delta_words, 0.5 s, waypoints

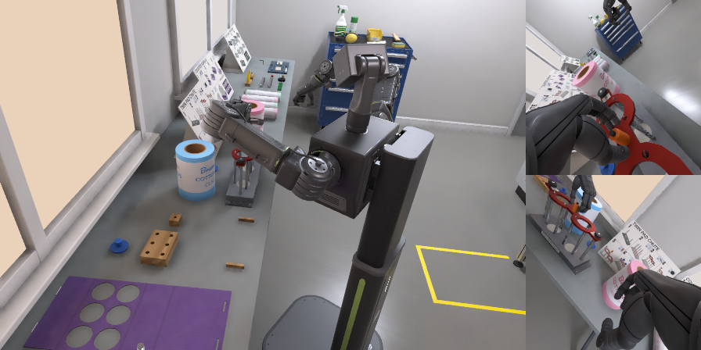R 223 689 1657, 0 100 0, -100 0 -6, 20, tips 14 16 91, 14 61 91, 5 36 62, -9 33 56, -18 33 50. L -27 731 1375, 1 100 0, -11 1 -99, 31, tips 13 -17 105, 20 -61 105, 6 -61 105, -8 -34 56, -18 -33 50. Base. Camera 1735, 3 55 84, 100 -5 0

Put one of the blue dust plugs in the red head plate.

R right 0 open 1t500499500i500500500m500500499r500501499l500500500 L left 23 up 41 near 25 ccw 4 open 8t500504500i500496500m500496500r500500499l500500500 B500500500
